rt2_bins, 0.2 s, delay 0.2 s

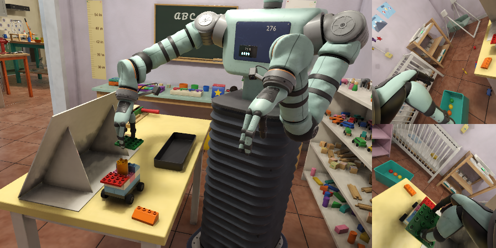R 507 -191 163, -18 -1 -98, 93 34 -17, 30, tips 13 11 104, 13 68 106, 5 38 53. L 471 172 260, 0 0 -100, -100 0 0, 81, tips 13 10 103, 18 -89 104, 3 -90 105. Base. Camera 938 341 457, -75 -57 -33, -61 79 5

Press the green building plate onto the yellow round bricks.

0 139 133 117 127 128 126 206 128 128 128 128 128 128 128 128 128 128 128 128 128 128 128 0 128 128 128 128 128 128 128 128 128 128 128 128
